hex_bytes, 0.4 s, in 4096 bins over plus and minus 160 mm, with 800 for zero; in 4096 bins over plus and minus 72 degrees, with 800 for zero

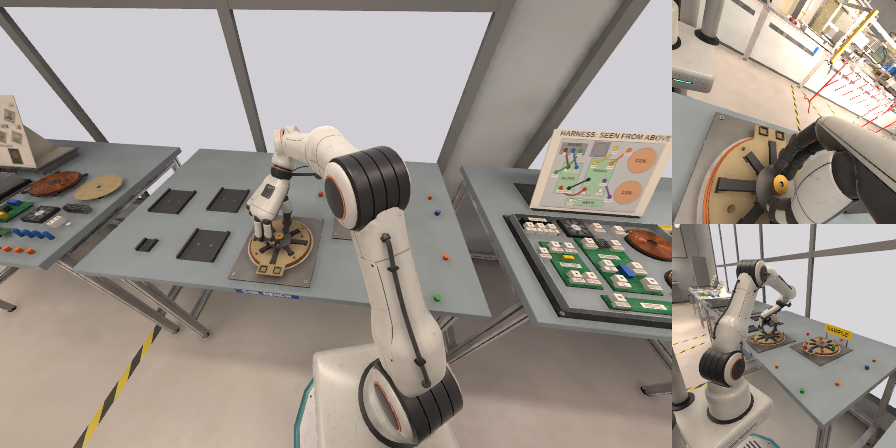R -187 570 485, 0 100 0, -53 0 -85, 36, tips 21 38 177, 34 95 178, 9 94 178, -14 57 93, -30 56 84. Base. Head -8 47. Camera 630, 0 73 68, 100 0 0

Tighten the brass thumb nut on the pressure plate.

800800800800800800D5680383F8008007AB8018007B2801800800800800800800800800800800800
